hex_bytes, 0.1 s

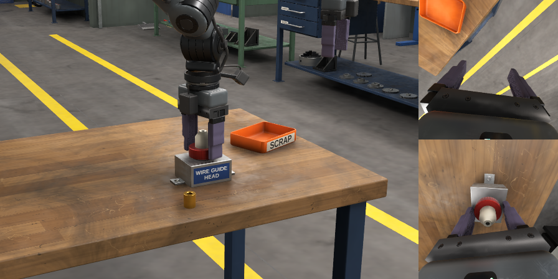R -12 427 1266, 0 100 0, 66 0 -75, 63. L 298 289 1597, 0 100 0, 46 0 89, 94. Base. Camera 491, 0 31 95, 100 0 0

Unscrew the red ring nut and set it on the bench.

800800800800800956408800800800800800800000800800800
